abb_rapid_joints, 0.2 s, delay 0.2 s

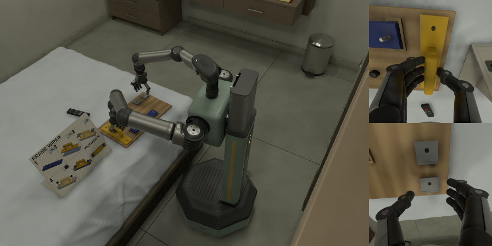R joints 100 23 -124 48 -72 26 130, 690 -320 78, 1 -1 -100, 97 -22 1, 68, tips 0 -44 145, 23 42 147, 0 42 147, -23 42 147. L joints 102 12 -116 69 -66 13 45, 663 84 79, 13 -3 -99, 25 97 0, 21, tips 0 20 145, 23 -19 147, 0 -19 147, -23 -19 147. Torso joints 451. Base. Camera -367 1257 1648, 30 -63 -72, -92 -39 -3
T_ROB_R: MoveAbsJ [100.1,22.9,-124.1,48.3,-72.5,25.6,129.7], vmax, fine, tool0;
T_ROB_R: g_MoveTo 67.7;
T_ROB_R: Set_thumb [0.0,-43.7,145.0];
T_ROB_R: Set_index [23.0,41.7,146.6];
T_ROB_R: Set_middle [0.0,41.7,146.6];
T_ROB_R: Set_ring [-23.0,41.7,146.6];
T_ROB_L: MoveAbsJ [101.7,11.7,-116.2,68.9,-65.8,13.5,44.8], vmax, fine, tool0;
T_ROB_L: g_MoveTo 20.8;
T_ROB_L: Set_thumb [0.0,19.9,144.9];
T_ROB_L: Set_index [23.0,-18.7,146.5];
T_ROB_L: Set_middle [0.0,-18.6,146.7];
T_ROB_L: Set_ring [-23.0,-18.6,146.7];
Set_torso [451.0];
Set_base [0.0,0.0,0.0];

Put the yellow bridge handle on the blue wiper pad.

T_ROB_R: MoveAbsJ [100.1,22.9,-124.0,48.3,-72.4,25.6,129.7], vmax, fine, tool0;
T_ROB_R: Set_index [23.0,41.9,146.6];
T_ROB_R: Set_middle [0.0,41.9,146.6];
T_ROB_R: Set_ring [-23.0,41.9,146.6];
T_ROB_L: MoveAbsJ [105.7,11.8,-115.3,71.7,-67.2,16.1,40.1], vmax, fine, tool0;
T_ROB_L: g_MoveTo 5.1;
T_ROB_L: Set_thumb [0.0,-4.4,133.1];
T_ROB_L: Set_index [23.0,-5.7,141.5];
T_ROB_L: Set_middle [0.0,-3.6,141.7];
T_ROB_L: Set_ring [-23.0,-3.6,141.7];
